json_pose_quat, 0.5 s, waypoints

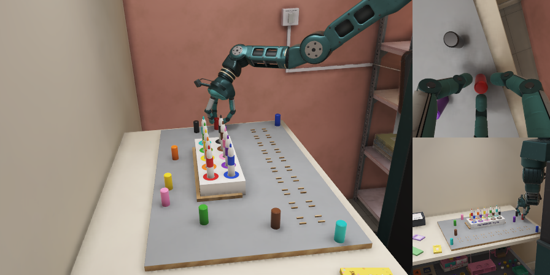R 503 -417 57, 15 -15 -98, -92 -39 -8, 33, tips 0 -24 152, 22 12 153, -21 12 152. Camera 947 638 498, -32 -85 -41, -93 38 -6
{"arm": {"position": [0.503, -0.417, 0.057], "rotation": [0.020, 0.827, -0.553, 0.102], "gripper": 0.033, "thumb": [0.000, -0.024, 0.152], "index": [0.022, 0.012, 0.153], "middle": [-0.021, 0.012, 0.152]}}

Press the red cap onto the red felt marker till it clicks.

{"arm": {"position": [0.503, -0.418, 0.052], "rotation": [0.020, 0.827, -0.553, 0.103], "gripper": 0.023, "thumb": [0.000, -0.019, 0.152], "index": [0.018, 0.009, 0.153], "middle": [-0.017, 0.010, 0.152]}}
